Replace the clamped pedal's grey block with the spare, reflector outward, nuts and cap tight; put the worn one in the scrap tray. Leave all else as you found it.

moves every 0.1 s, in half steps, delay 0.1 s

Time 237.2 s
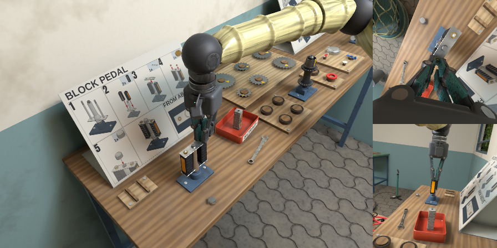C542 R507626384500600501419499559009e614574439

R509502484500600500500
R505502482500600500500
R503502483500600500500
R501502482500602500500e500478488
R496502482499604502500
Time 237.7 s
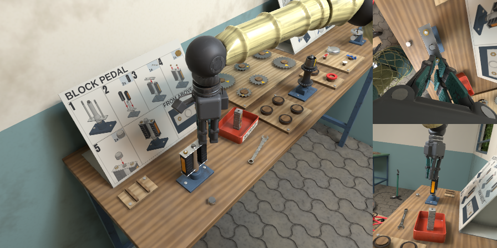C542 R509626381500600501500499600009e616566436

R494502483497602501500
R494502485498588499500
R492502489500568500500
R497502494499540502500
hold
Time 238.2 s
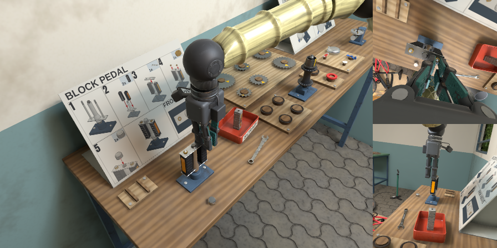C542 R508626378500600501570499571009e614559431

R499502497498502499500
hold
hold
R502498501500474500510
R504494505500446500507
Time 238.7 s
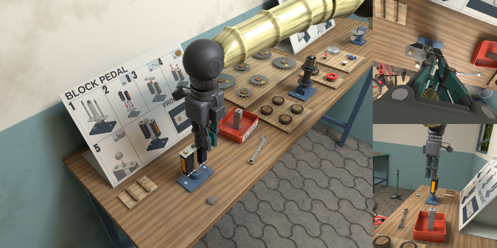C542 R508626378500600500571500570009e615558431

R507494508500420500500e505530519
R507496513498404499500e505538524
R505498516498396499500
R500498516500394500500
R497500514500396500500
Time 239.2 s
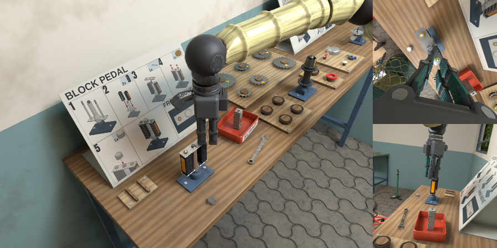C542 R509625381500600500498500600017e616565435

R495500513500398500500
R492500514500398500500e493532512
R490498510500398500500
R489500508498400499500
R485500506500398500500
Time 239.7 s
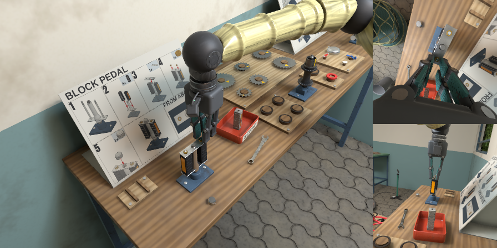C542 R507624384500600500417500556017e614573438

R485500503500398500500
R484500500500396500500
R483502497500394500500e478526502
R484502496500398500500
R488506493500414500500
